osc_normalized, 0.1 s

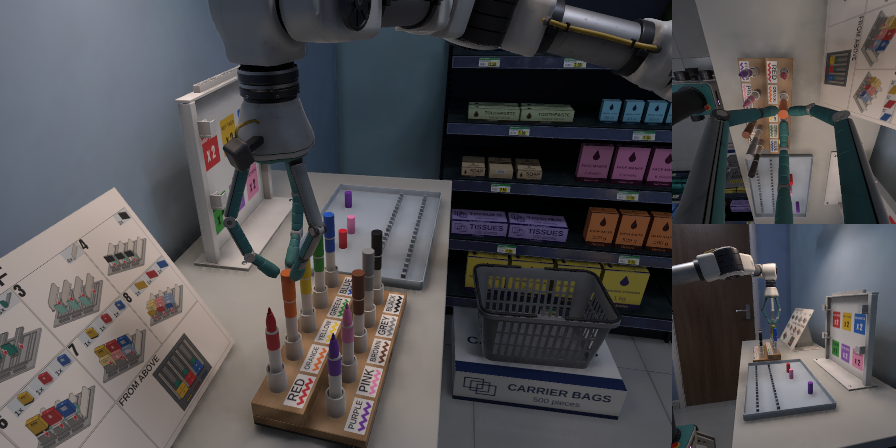R 632 123 177, 0 0 -100, 85 -53 0, 17, tips 0 -16 198, 12 7 198, -13 7 198. Base. Camera 450 578 487, 22 -86 -46, -97 -24 -3

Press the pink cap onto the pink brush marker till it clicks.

[0.002, -0.124, 0.022, 0.000, 0.000, 0.000, 0.60, 0.000, -0.013, 0.003, 0.014, 0.009, 0.003, -0.013, 0.007, 0.003, 0.000, 0.000, 0.000]
